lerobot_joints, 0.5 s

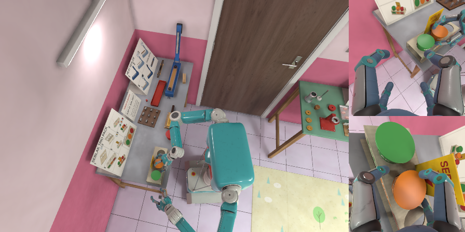R joints 70 24 -61 111 34 -94 158, 484 3 69, 62 18 -77, 33 -94 5, 91, tips 0 -52 123, 39 0 123, 0 53 123, -98 0 106. L joints 82 91 -78 123 -78 32 -49, 480 241 158, 46 -58 -67, -25 -81 52, 90, tips 0 52 123, 51 0 123, 0 -52 123, -52 0 123. Torso joints 349. Base. Camera 398 407 1625, -2 -46 -89, -100 3 1
{"right_j1.pos": 69.7, "right_j2.pos": 23.9, "right_j3.pos": -60.9, "right_j4.pos": 111.3, "right_j5.pos": 33.7, "right_j6.pos": -93.7, "right_j7.pos": 157.9, "right_grip.pos": 73, "right_thumb_x.pos": 0.0, "right_thumb_y.pos": -52.2, "right_thumb_z.pos": 123.3, "right_index_x.pos": 39.4, "right_index_y.pos": 0.0, "right_index_z.pos": 123.3, "right_middle_x.pos": 0.0, "right_middle_y.pos": 52.7, "right_middle_z.pos": 123.4, "right_ring_x.pos": -98.2, "right_ring_y.pos": 0.0, "right_ring_z.pos": 106.4, "left_j1.pos": 82.5, "left_j2.pos": 91.2, "left_j3.pos": -78.5, "left_j4.pos": 123.1, "left_j5.pos": -77.9, "left_j6.pos": 31.7, "left_j7.pos": -49.1, "left_grip.pos": 71, "left_thumb_x.pos": 0.0, "left_thumb_y.pos": 51.6, "left_thumb_z.pos": 123.4, "left_index_x.pos": 51.2, "left_index_y.pos": 0.0, "left_index_z.pos": 123.4, "left_middle_x.pos": 0.0, "left_middle_y.pos": -51.9, "left_middle_z.pos": 123.4, "left_ring_x.pos": -51.7, "left_ring_y.pos": 0.0, "left_ring_z.pos": 123.0, "t1.pos": 349.3, "forward.pos": 0.0, "left.pos": 0.0, "turn_left.pos": 0.0}

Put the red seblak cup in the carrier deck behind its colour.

{"right_j1.pos": 72.2, "right_j2.pos": 26.4, "right_j3.pos": -55.2, "right_j4.pos": 116.0, "right_j5.pos": 39.5, "right_j6.pos": -98.3, "right_j7.pos": 155.9, "right_grip.pos": 72, "right_thumb_x.pos": 0.0, "right_thumb_y.pos": -51.3, "right_thumb_z.pos": 123.3, "right_index_x.pos": 39.3, "right_index_y.pos": 0.0, "right_index_z.pos": 123.4, "right_middle_x.pos": 0.0, "right_middle_y.pos": 53.3, "right_middle_z.pos": 124.0, "right_ring_x.pos": -98.7, "right_ring_y.pos": 0.0, "right_ring_z.pos": 106.0, "left_j1.pos": 82.5, "left_j2.pos": 91.2, "left_j3.pos": -78.5, "left_j4.pos": 123.1, "left_j5.pos": -78.1, "left_j6.pos": 31.7, "left_j7.pos": -48.9, "left_grip.pos": 72, "left_thumb_x.pos": 0.0, "left_thumb_y.pos": 51.6, "left_thumb_z.pos": 123.4, "left_index_x.pos": 51.5, "left_index_y.pos": 0.0, "left_index_z.pos": 123.3, "left_middle_x.pos": 0.0, "left_middle_y.pos": -52.5, "left_middle_z.pos": 123.3, "left_ring_x.pos": -52.0, "left_ring_y.pos": 0.0, "left_ring_z.pos": 123.6, "t1.pos": 349.3, "forward.pos": 0.3, "left.pos": 0.0, "turn_left.pos": 0.0}
